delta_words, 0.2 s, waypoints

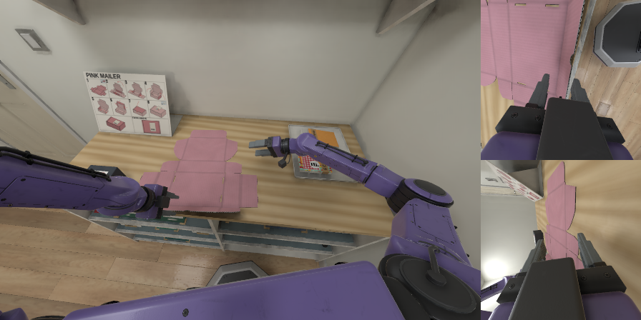R 66 544 487, -88 40 25, 44 89 14, 64. L -238 546 227, 23 93 27, -7 29 -95, 45. Base. Head -8 52. Camera 1450, 0 79 62, 100 0 0

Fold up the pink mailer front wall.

R right 18 down 8 away 52 tipnear 2 ccw 2 tipleft 11 open 6 L right 1 down 42 away 12 tipaway 0 B500500500
